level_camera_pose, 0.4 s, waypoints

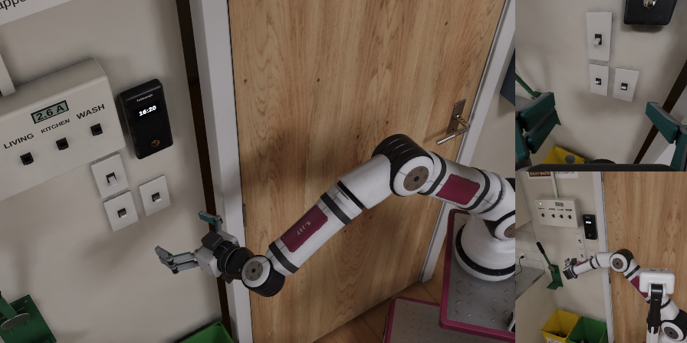R -204 1219 830, -74 27 61, 63 -1 78, 120. Camera 2448, -2 77 64, 100 3 0
R449805457426527561563499578120

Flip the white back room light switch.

R440804463425525561563499578080
